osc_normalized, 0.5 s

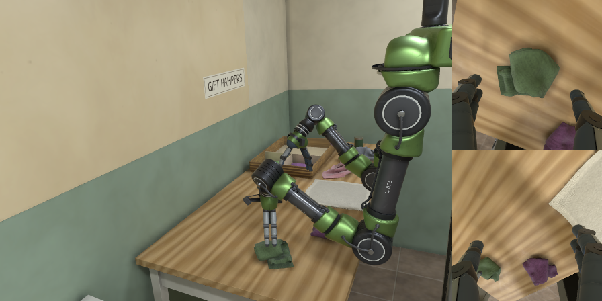R 501 -184 968, 9 13 -99, -63 -76 -16, 126, tips 0 -75 145, 12 74 147, -12 74 147. L 460 180 878, -1 3 -100, 38 -92 -3, 126, tips 0 75 146, 12 -74 147, -12 -74 147. Base. Camera 20 1164 1500, 49 -82 -29, -87 -49 -8

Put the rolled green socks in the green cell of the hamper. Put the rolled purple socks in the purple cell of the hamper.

[-0.484, 0.440, -0.246, -0.027, 0.005, 0.093, -1.00, 0.000, 0.000, 0.000, 0.000, 0.000, 0.000, 0.000, 0.000, 0.000, -0.022, 0.007, -0.023, -0.010, -0.016, -0.001, -1.00, 0.000, 0.000, 0.000, 0.000, 0.000, 0.000, 0.000, 0.000, 0.000, 0.000, 0.000, 0.000]
